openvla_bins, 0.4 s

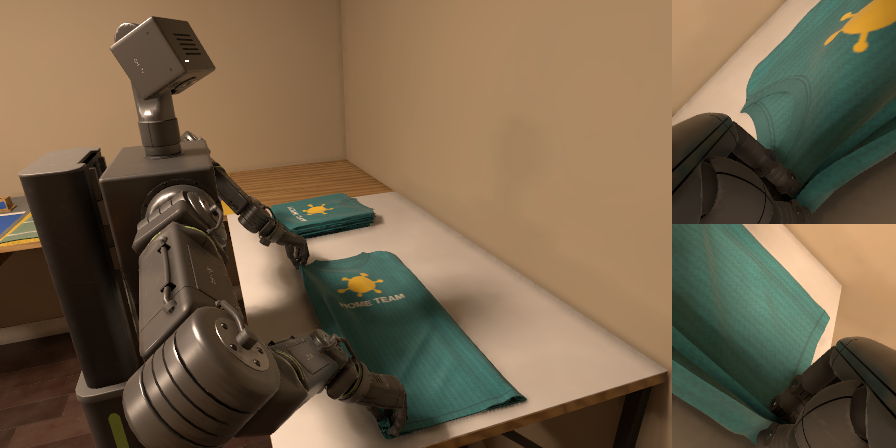R 85 329 727, 14 91 39, 94 -25 24, 1, tips 14 31 106, 19 44 106, 5 44 106, -11 39 102, -23 40 92. L -107 120 1281, 15 91 40, -94 26 -24, 2, tips 14 -30 106, 18 -45 106, 6 -44 107, -11 -38 102, -23 -40 92. Base. Camera 601, -5 -93 -37

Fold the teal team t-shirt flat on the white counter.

128 128 128 128 128 128 115 125 80 142 131 166 135 127 158 132 128 152 128 127 151 129 128 128 127 128 127 130 112 124 173 142 130 91 135 127 98 131 127 102 128 127 104 129 128 128 128
